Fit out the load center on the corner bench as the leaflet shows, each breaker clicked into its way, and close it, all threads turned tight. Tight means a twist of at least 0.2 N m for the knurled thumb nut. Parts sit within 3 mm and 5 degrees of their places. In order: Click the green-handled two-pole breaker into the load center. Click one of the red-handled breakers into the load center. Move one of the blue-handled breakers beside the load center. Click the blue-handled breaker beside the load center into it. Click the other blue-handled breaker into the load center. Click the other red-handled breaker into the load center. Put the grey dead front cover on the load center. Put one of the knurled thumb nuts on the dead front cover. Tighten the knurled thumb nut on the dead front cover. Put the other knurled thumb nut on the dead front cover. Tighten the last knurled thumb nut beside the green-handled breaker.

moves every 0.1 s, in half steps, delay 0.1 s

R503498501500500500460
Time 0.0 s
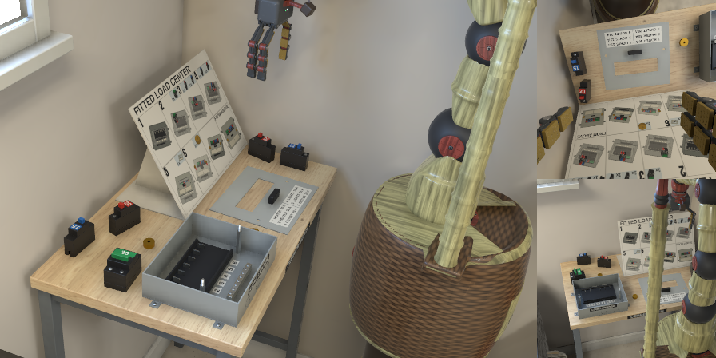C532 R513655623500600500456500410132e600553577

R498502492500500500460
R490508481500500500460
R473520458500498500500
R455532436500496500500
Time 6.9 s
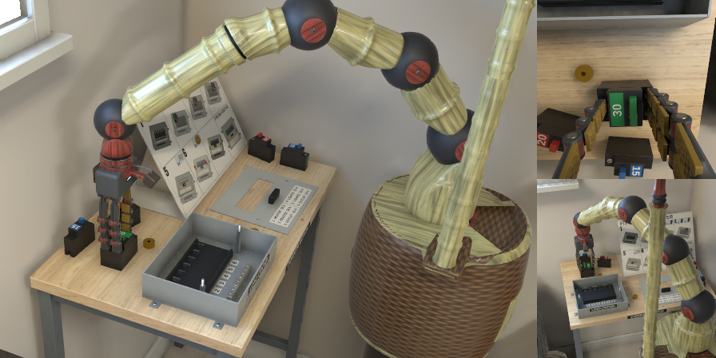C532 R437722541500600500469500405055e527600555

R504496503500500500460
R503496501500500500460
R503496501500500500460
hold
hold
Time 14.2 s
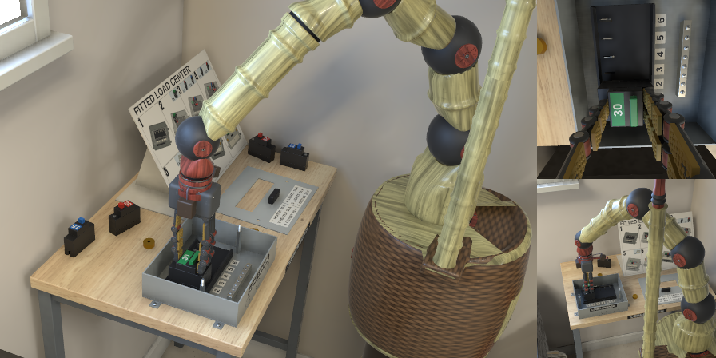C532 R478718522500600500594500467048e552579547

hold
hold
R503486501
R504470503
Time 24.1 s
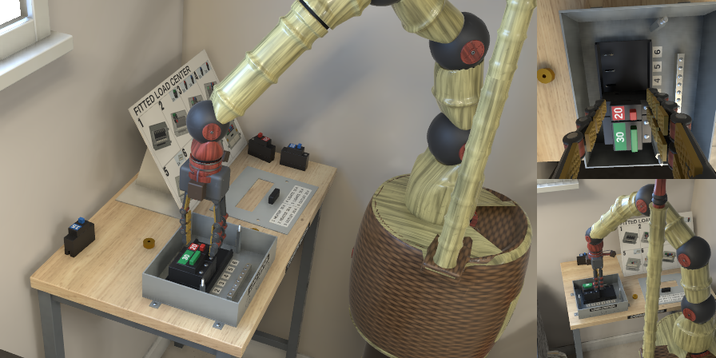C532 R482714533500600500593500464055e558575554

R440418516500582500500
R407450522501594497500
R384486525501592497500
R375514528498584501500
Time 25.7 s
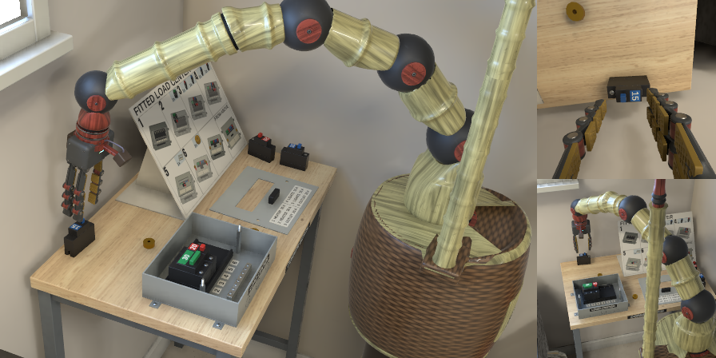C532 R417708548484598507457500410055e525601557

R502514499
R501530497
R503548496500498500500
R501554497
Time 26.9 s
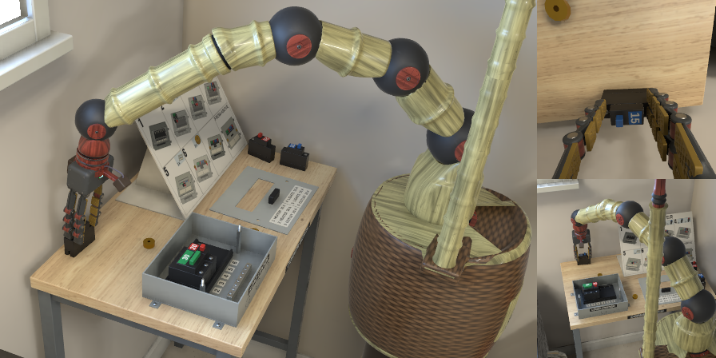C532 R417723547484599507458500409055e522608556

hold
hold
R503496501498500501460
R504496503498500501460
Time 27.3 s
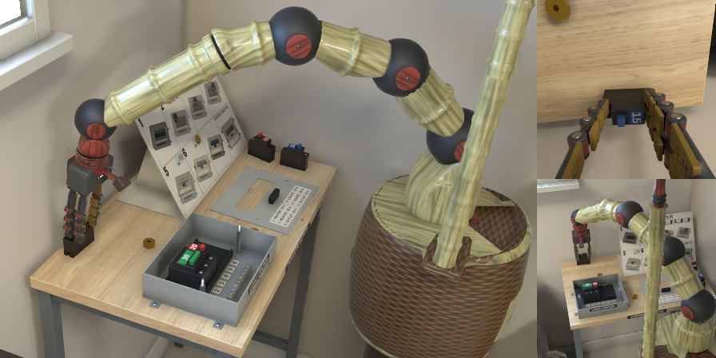C532 R417723547485599507458500409045e521608556

R504496503500500500490
R503496501500500500490
R503496501501500502490
hold
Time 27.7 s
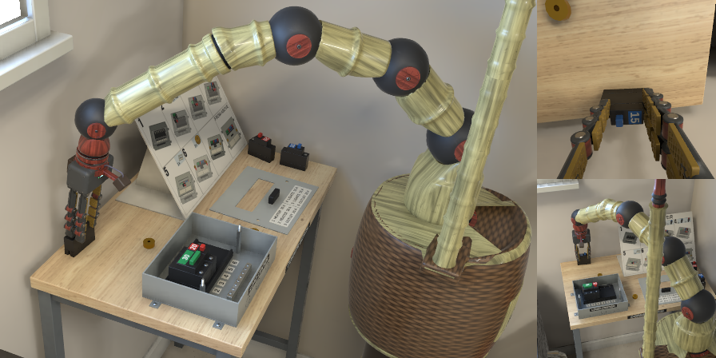C532 R417723548485599507458500409043e521608556

hold
R504488500
R504472500500502500500
R527456490498512501500
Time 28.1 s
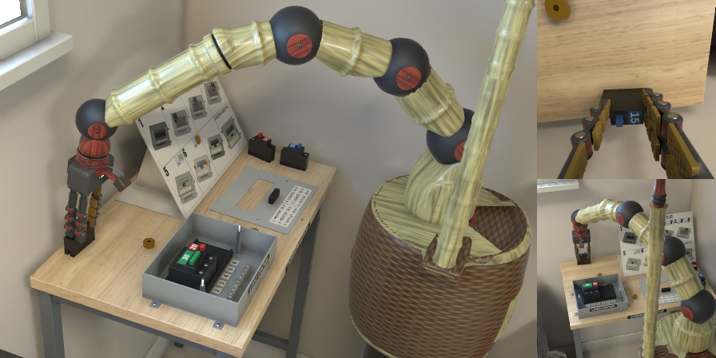C532 R417722548484598508458500409043e522608556

R567454476498528501500
R607464459500538500500
R628478450502542499500
R621496451501540497500
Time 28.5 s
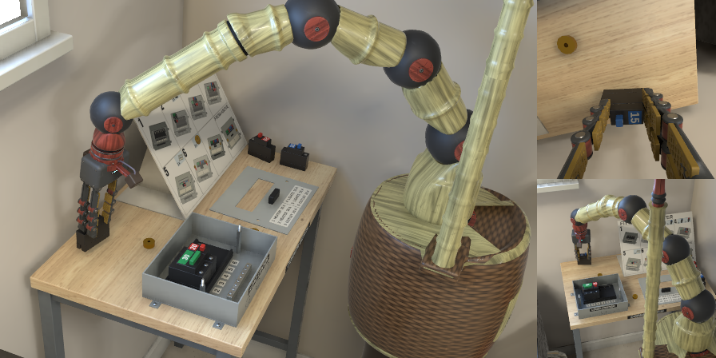C532 R428715543484598509444499417043e531596553

R600510463500536496500
R565524477498526496500
R529534491499514498500
R509536500499506498500
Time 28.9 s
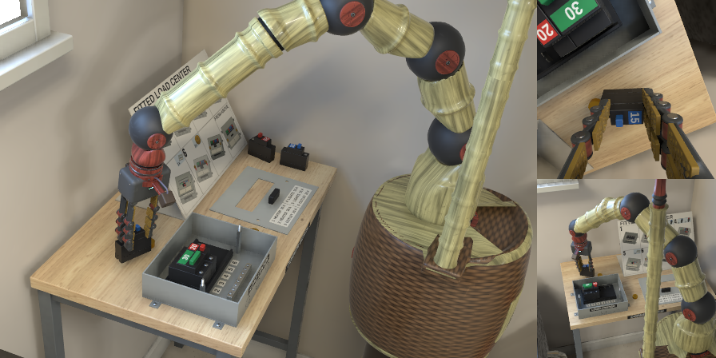C532 R449717535488598513425499434043e540589548

R503526501
R502510499
R504500500
hold
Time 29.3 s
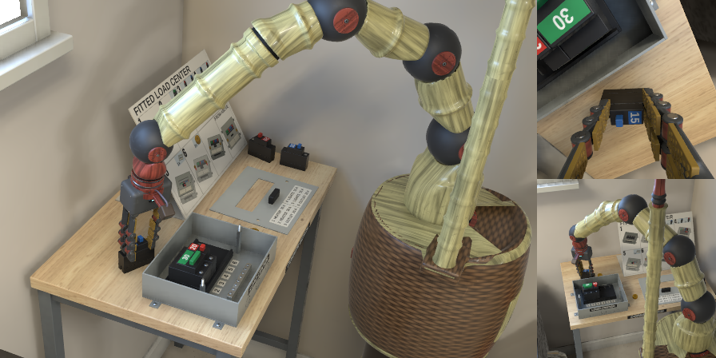C532 R449723534489599513423500436043e538592548

hold
R503496501500500500500
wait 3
R503496501500500500512
R503498501
R503500501
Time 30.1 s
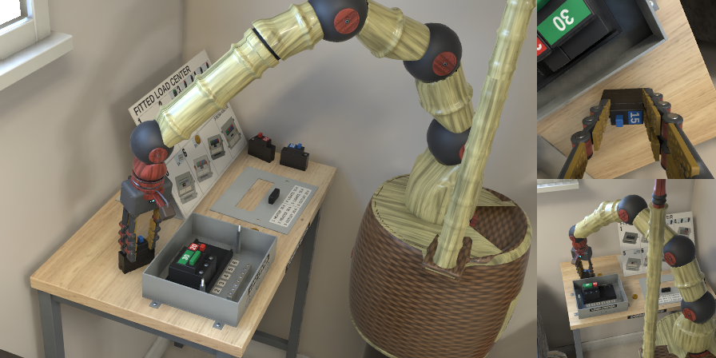C532 R449723534489598514423500436043e538592547

R503500501498500501500
hold
hold
hold
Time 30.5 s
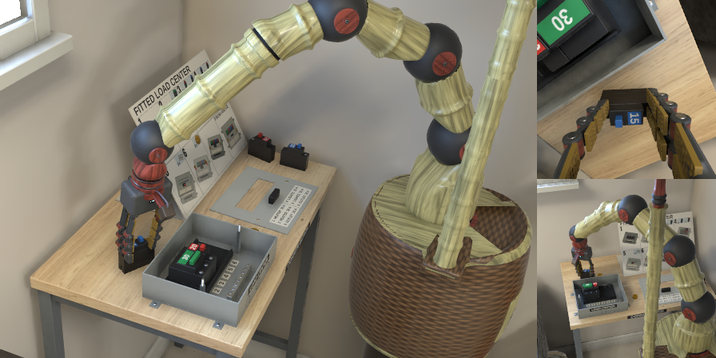C532 R449723534489599513423500436054e538592548

R503486501
R503468501
R498440508493500495500
R492420515484500486500
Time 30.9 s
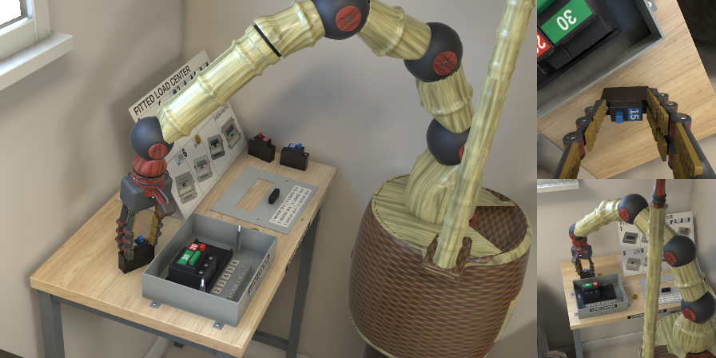C532 R449720534489599513423500436055e539591548

R484434525480500484500
R480464526484500486500
R486490521491500491500
hold
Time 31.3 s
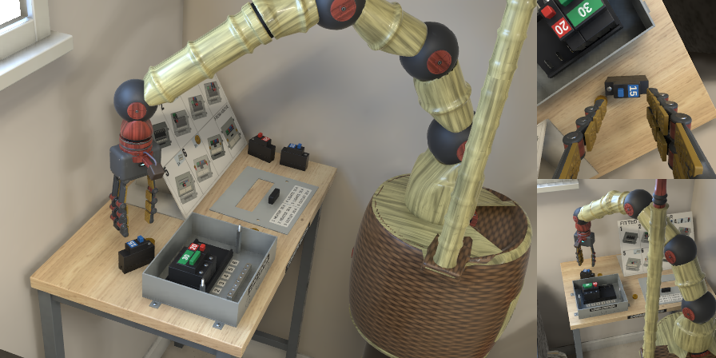C532 R446709539499600501423500436055e538589554

hold
hold
hold
hold
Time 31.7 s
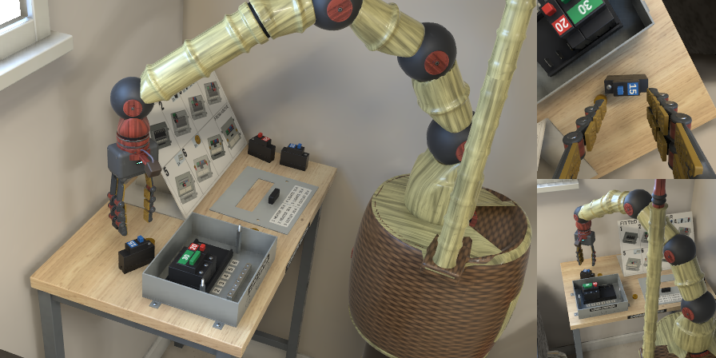C532 R446709539500600500424500436055e537589555

hold
R502498504
hold
hold
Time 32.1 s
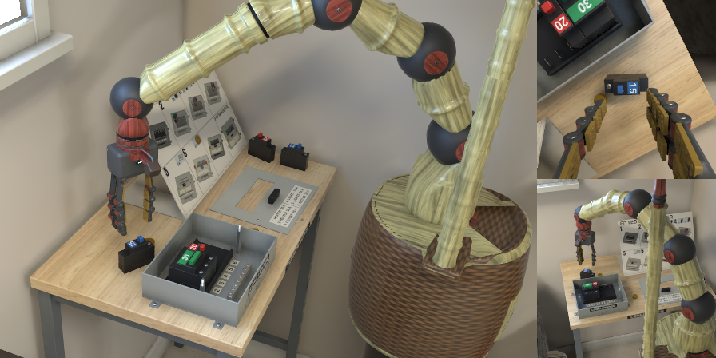C532 R445709539500600500423500436055e537589555

hold
R502510499
R502526499
R504546500
R504552500
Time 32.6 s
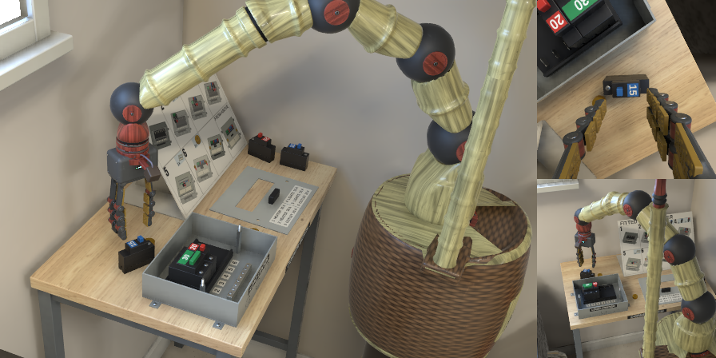C532 R445713539500600500423500436055e535591555

R504546500
R503528501498500501500
R503512501
hold
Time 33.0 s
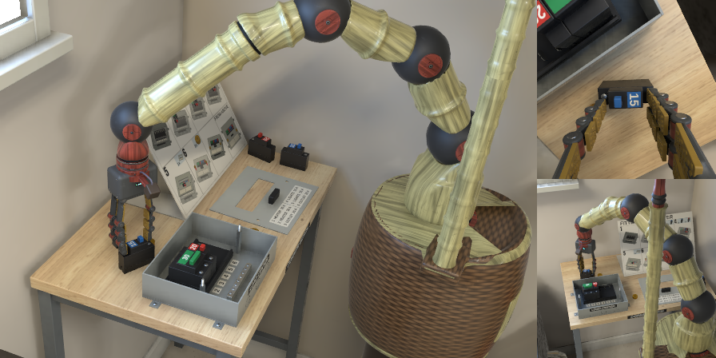C532 R445722539500600500423500436055e532595554

R504496500
hold
hold
hold
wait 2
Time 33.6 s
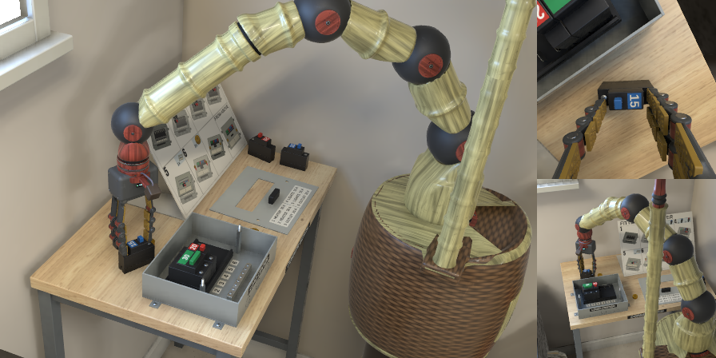C532 R445722539500600500423500436055e532595554

R504494500
hold
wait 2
R503498501500500500460
R501498502500500500460
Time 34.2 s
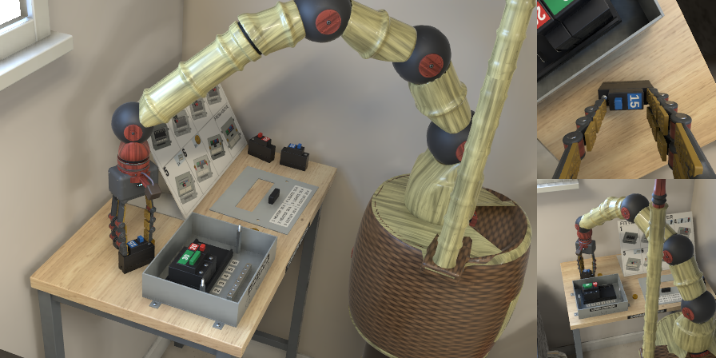C532 R446722539500600500423500436055e532595554

R503496501500500500460
R503496501
R503496501500500500460
R504496503500500500460
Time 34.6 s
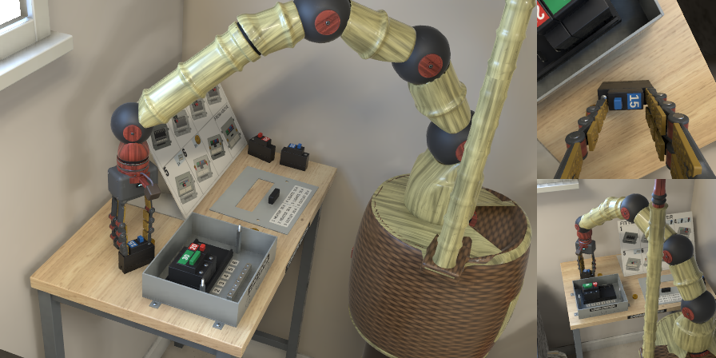C532 R445722539500600500423500436048e532595554

R503496501500500500490
R503496501500500500490
R503496501500500500490
hold
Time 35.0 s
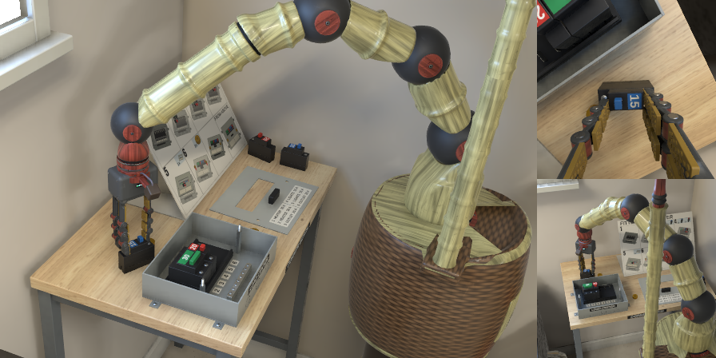C532 R445722539500600500423500436043e532595554

hold
hold
R503488501
R503474501
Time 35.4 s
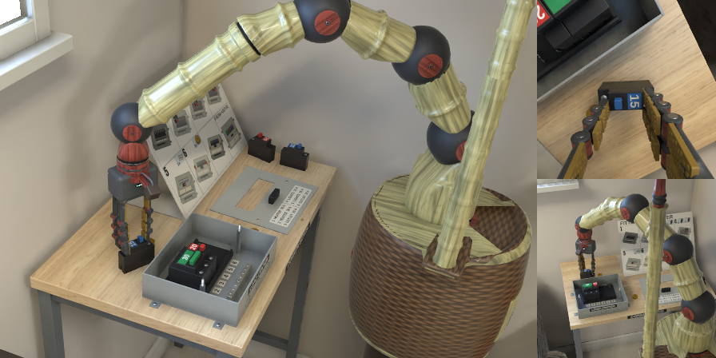C532 R445722539500600500423500436043e532595554

R503446501500512500500
R505416502500534500500
R526398502500558500500
R563402503500578500500
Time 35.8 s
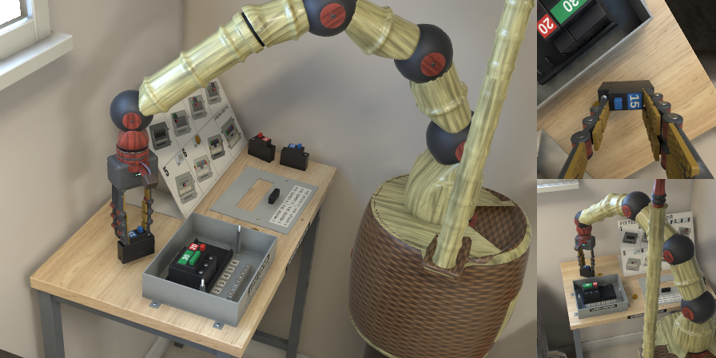C532 R446713539500600500417500444043e536591555

R598428502500582500500
R622460503500578500500
R626486503501568497500
R618498505501562497500
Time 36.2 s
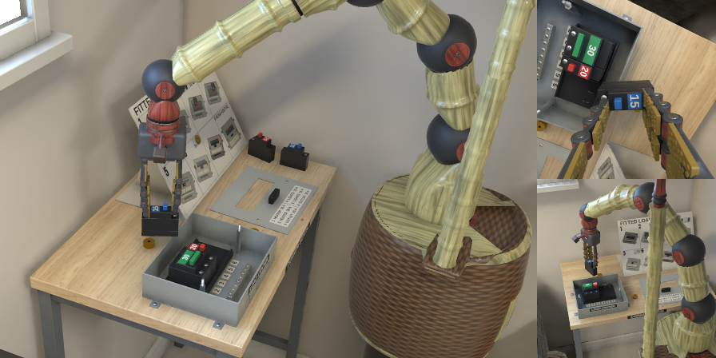C532 R463699539498600500400498496043e553576557

R595498504501548497500
R564498502499534498500
R537496501499518498500
R514498501499508498500
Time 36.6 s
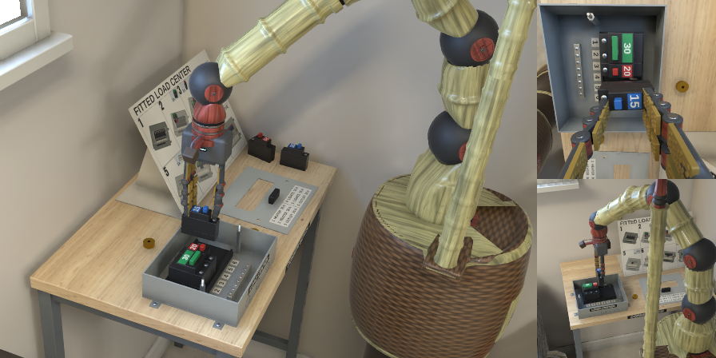C532 R483699540499600500405499531043e566568558

hold
hold
hold
R504508500
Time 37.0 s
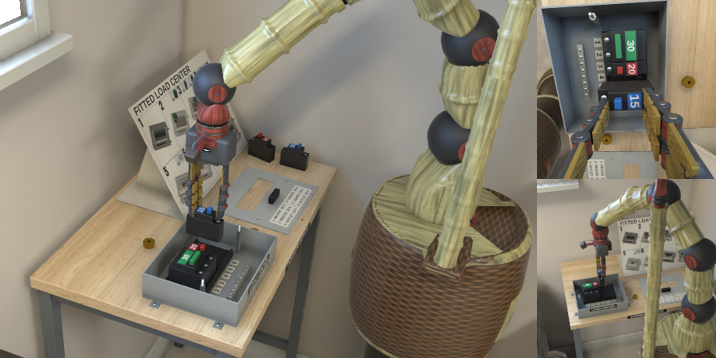C532 R484699540500600500406500534043e567568558

R504524500
R502546499
R500558500
R500558500
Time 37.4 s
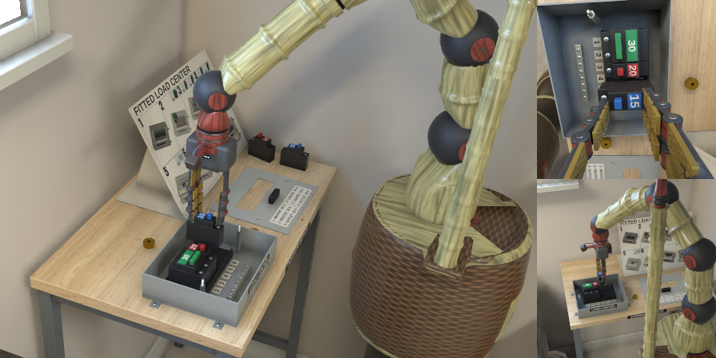C532 R484704540500600500406500534043e564570557

R502550499
R504534498
R506524499
R504516500
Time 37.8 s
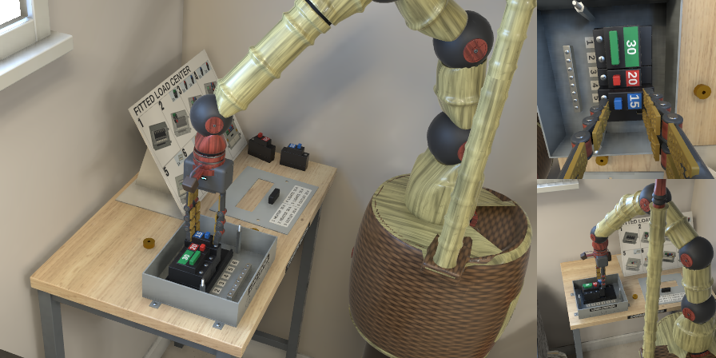C532 R483716539500600500406500534043e558575556

R503514501
R505516502
R505520502
R505526502
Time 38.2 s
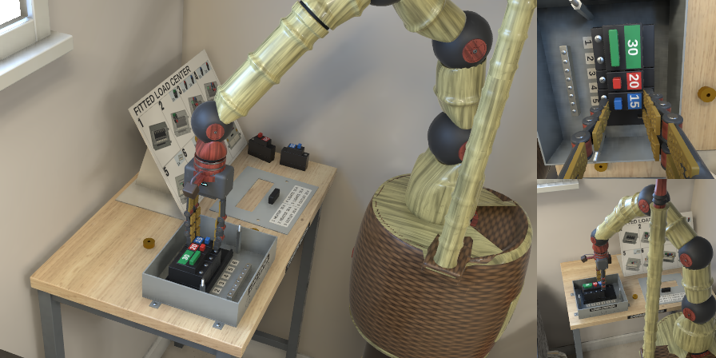C532 R484718539500600500406500534043e557576556

R507532501
R507532501
R507528501
R507512501
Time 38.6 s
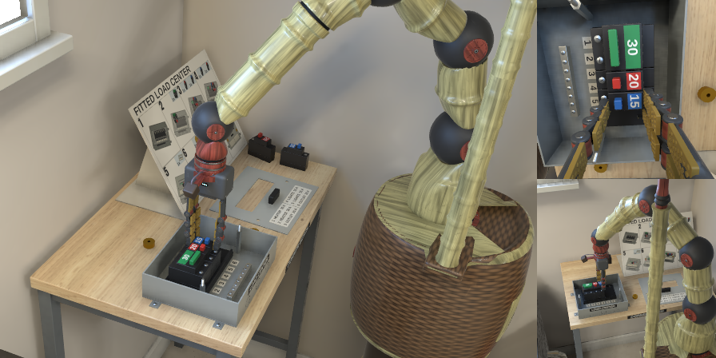C532 R483719539499600499406499534043e556577555

R505498502
R505494502
hold
hold
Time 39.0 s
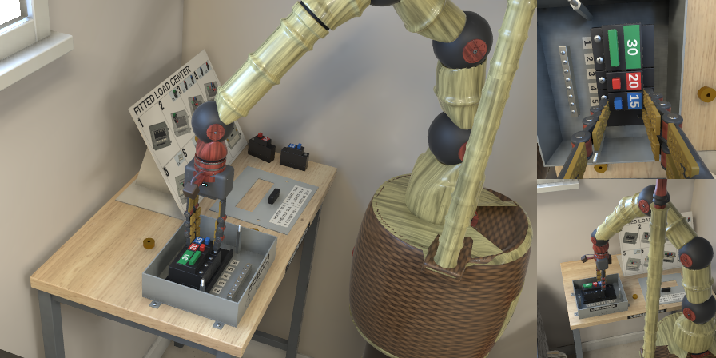C532 R483719539499600499406499534043e557576556

R505494502502498499512
hold
R504494500
hold
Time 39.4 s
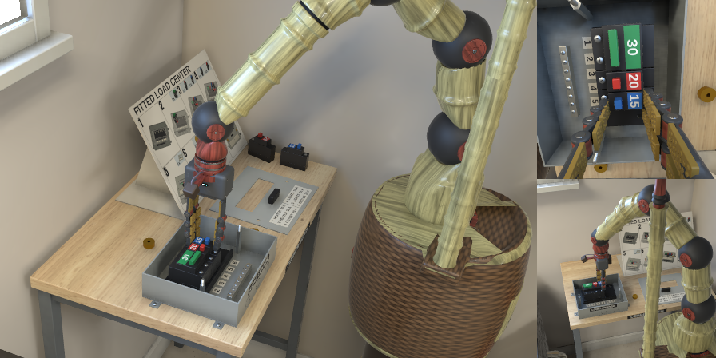C532 R483719539499600500406499534043e557576556

R503494501
hold
hold
hold
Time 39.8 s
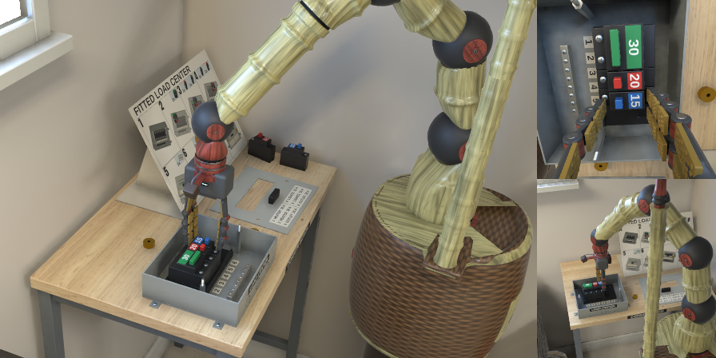C532 R484718539500600500406500534055e557576556

R503488501
R505472502
R508446507
R510418515
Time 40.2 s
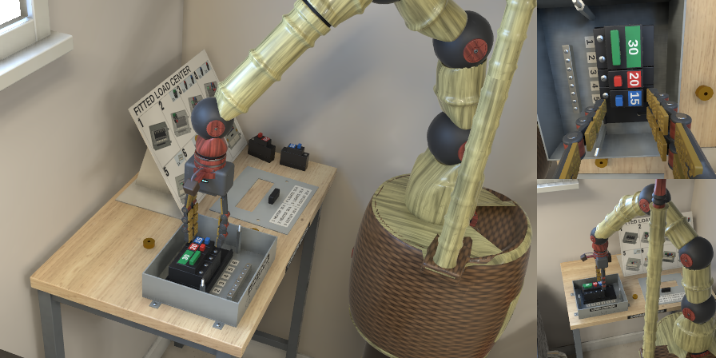C532 R484715539500600500406500534055e558575556

R521414543502502499500
R539436581504502498500
R555470611
R559494625503500496500
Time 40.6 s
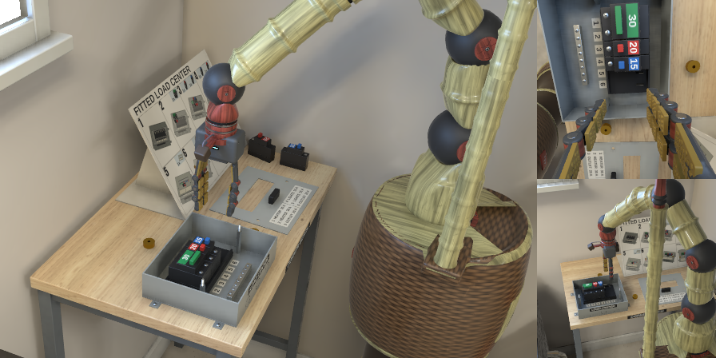C532 R489701551500600501406499534055e569567561

R560506626505500497500
R561508624505502497500
R561508624505502497500
R562508626505500497500
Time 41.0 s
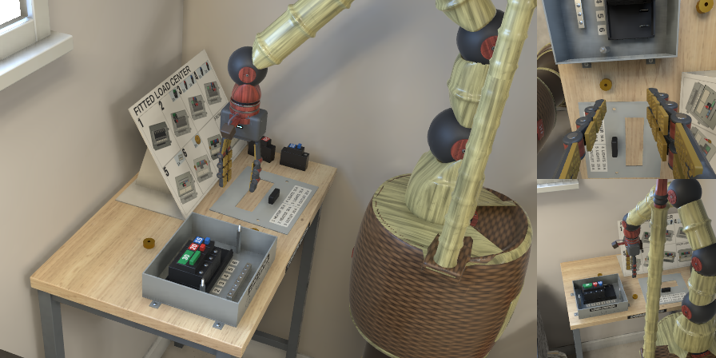C532 R501702576501600503406500535055e578564569

R563508627506500499500
R563506627506502499500
R562506626
R560508626505500497500
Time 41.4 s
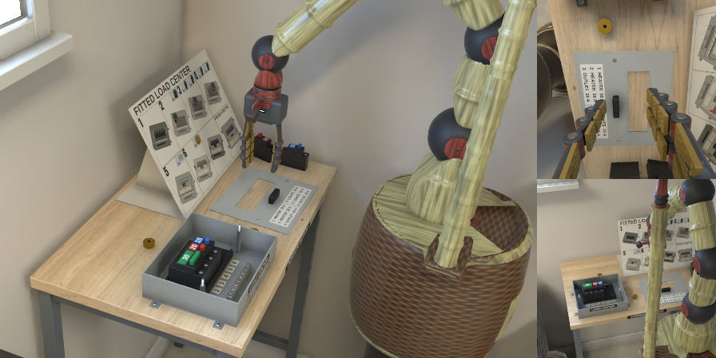C532 R513704602502600505407500536055e584563577

R562510626507500496500
R562510626
R562508626506500499500
R563508627506500499500
